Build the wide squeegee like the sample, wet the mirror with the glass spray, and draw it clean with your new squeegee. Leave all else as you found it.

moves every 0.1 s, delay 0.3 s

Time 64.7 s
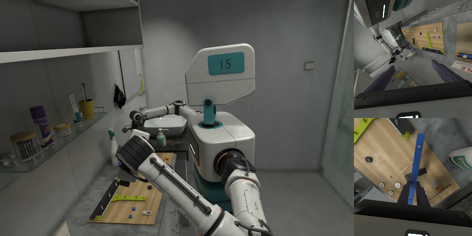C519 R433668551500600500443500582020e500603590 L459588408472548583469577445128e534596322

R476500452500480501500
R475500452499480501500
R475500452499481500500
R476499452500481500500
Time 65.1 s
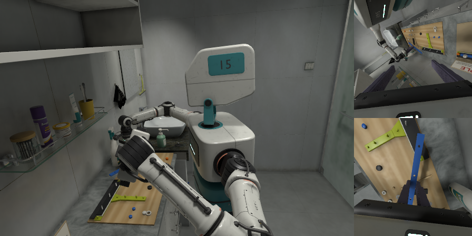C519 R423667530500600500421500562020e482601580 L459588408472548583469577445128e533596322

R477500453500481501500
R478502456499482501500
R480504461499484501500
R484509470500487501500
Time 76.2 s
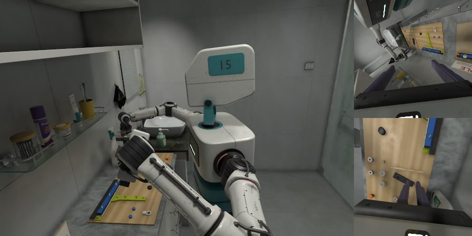C519 R418668547500600500401500511021e484602581 L459588408472548583469577445128e533597322

R489500447
R490500448
R489500448499500500500
R489500448
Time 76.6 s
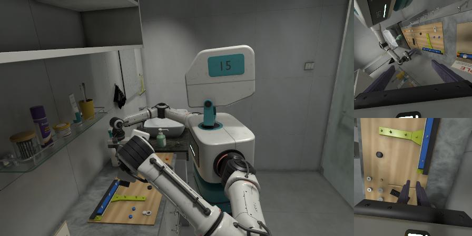C519 R413667524500600500401500511021e472600570 L459588408472548583469577445128e533597322

R489500448
R489500448
R489500448
R489500449
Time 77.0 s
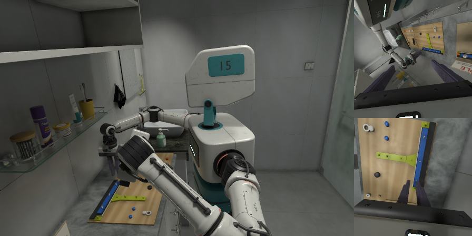C519 R408668501500600500401500512021e460600554 L459588408472548583469577445128e533597322

R490501452
R491504456
R493510466
R495515477
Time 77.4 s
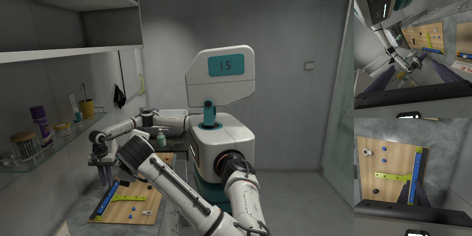C519 R403668478501600500401501512021e453600534 L459588408472548583469577445128e533597322

R497518488
R498518495
R499515499
R500510500
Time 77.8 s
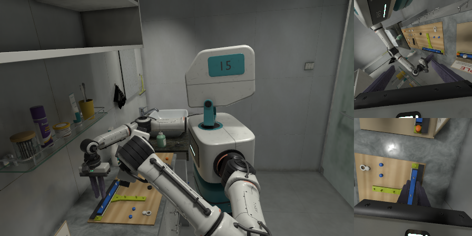C519 R400672463501600500401501512021e451603518 L459588408472548583469577445128e533597322

R500505500
R500502500
R500501500
hold
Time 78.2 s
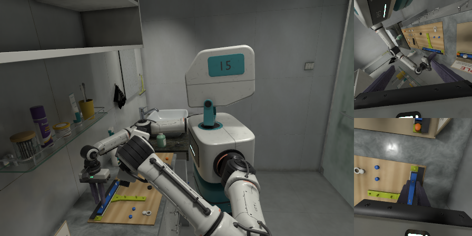C519 R399678462500600500401500512021e451606516 L459588408472548583469577445128e533597322

hold
hold
R500499500
R500497500
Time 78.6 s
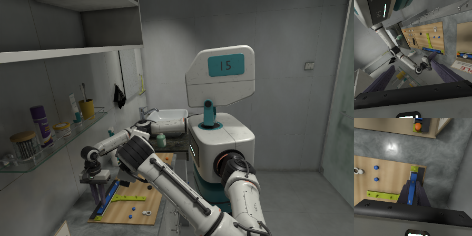C519 R399679462500600500401500512021e451606516 L459588408472548583469577445128e533597322

R500492500
R500488501
R500484502
R501482505500500500521
R503483513
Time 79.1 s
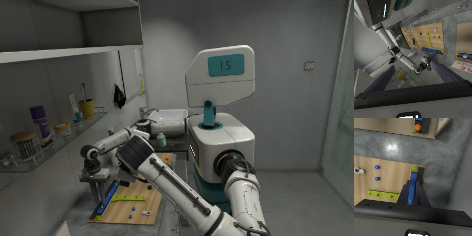C519 R399676462500600500401500512021e451605516 L459588408472548583469577445128e533597322

R505487523
R507492535
R509497544
R510499550e510495549
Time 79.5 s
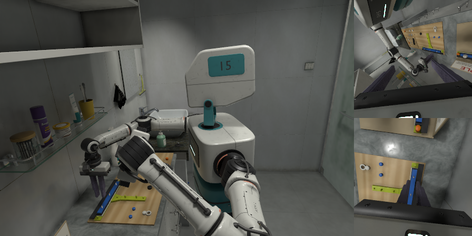C519 R400669466500600500401500512023e451602520 L459588408472548583469577445128e533597322

R511500552
R511500553
R511501553
R510500552
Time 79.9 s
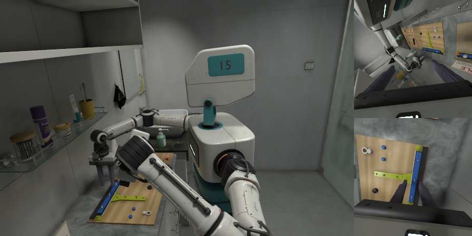C519 R404668485499600499401499512042e454600539 L459588408472548583469577445128e533597322

R510500552
R511500552
R511501553
R511501553
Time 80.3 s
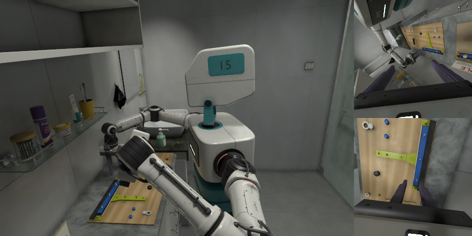C519 R409668505499600499401499512042e463600559 L459588408472548583469577445128e533597322

R511500553
R511500552
R510500552
R510501553
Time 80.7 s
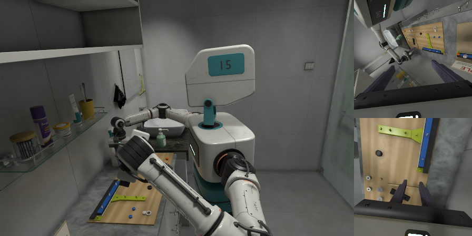C519 R414668528499600499401500512042e475601574 L459588408472548583469577445128e533597322

R510500553e527499517
R511500551
R510502549
R509506544
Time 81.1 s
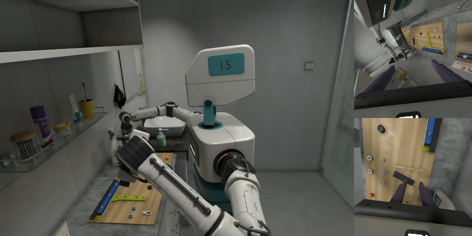C519 R419668551500600499401500512042e487603583 L459588408472548583469577445128e533597322

R507510535
R504516523
R502520513
R501520506
